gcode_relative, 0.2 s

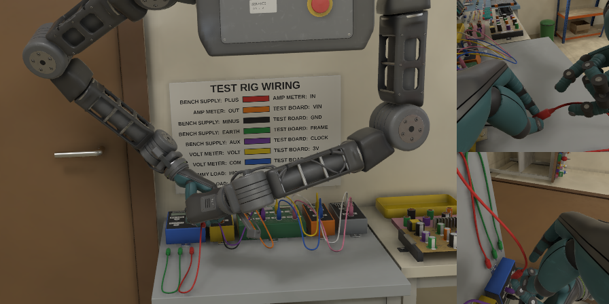R 108 175 120, 87 0 -50, 0 100 -1, 13, tips 15 27 124, 15 67 126, 7 44 74, -10 40 66. L 163 178 98, -50 0 -86, -1 100 0, 0, tips 15 -36 124, 16 -57 126, 7 -45 64, -10 -42 56. Base. Camera -1296 153 610, 97 -3 -23, -4 -100 -4

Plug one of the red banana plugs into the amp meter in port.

T1 G91 G1 X16.7 Y3.5 Z-10.9 A0.0 B0.0 C0.0 S5.2
T1 M100 (thumb) 0.0 2.4 0.0
T1 M100 (index) 0.0 -3.5 0.0
